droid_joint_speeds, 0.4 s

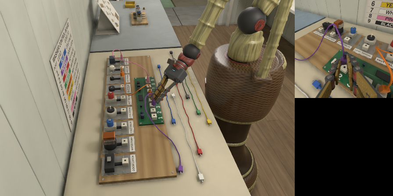R joints -28 -32 96 92 145 34 18, 447 324 98, 52 64 -57, 77 -63 -1, 16. Torso joints 275. Base. Camera 345 1217 807, 13 -78 -62, -99 -15 -1

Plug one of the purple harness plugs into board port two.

[-0.03, 0.08, 0.00, -0.03, 0.15, 0.02, -0.14, 1.00, 0.000, 0.000, 0.000, 0.000]
